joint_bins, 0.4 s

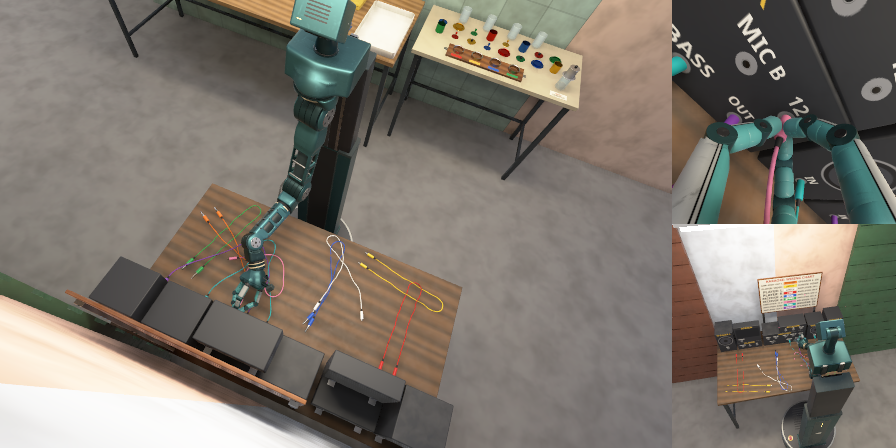R joints 11 8 79 52 -55 10, 625 -17 104, 95 -5 -30, 10 -88 47, 5, tips 0 -12 151, 7 4 149, -11 6 151. Torso joints 734. Base. Camera 831 304 1374, -47 -10 -88, -39 91 11

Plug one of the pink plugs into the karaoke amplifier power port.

130 119 142 126 124 131 0 128 118 134 140 134 138 117 134 138 128 128 128 128
